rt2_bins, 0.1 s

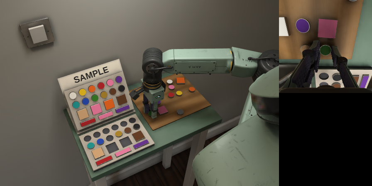R 635 -24 29, 0 0 -100, -100 6 0, 24. Base. Camera 63 354 833, 61 -35 -72, -51 -86 -1

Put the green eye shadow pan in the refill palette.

0 128 128 129 128 128 128 218 128 128 128
